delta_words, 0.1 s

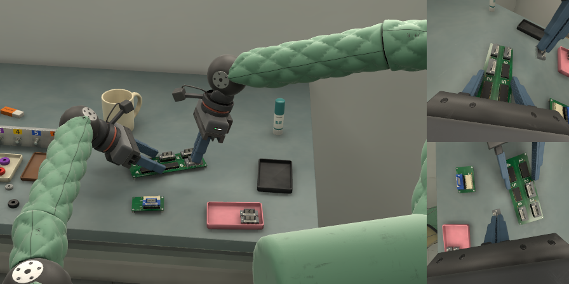R -18 875 1339, -30 95 -6, -21 -1 98, 1. L -115 925 1393, 77 59 25, 30 0 -95, 59. Camera 947, 1 53 85, 100 -2 0

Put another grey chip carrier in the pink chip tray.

R right 45 down 1 near 41 cw 5 close 1 L down 10 tipleft 1
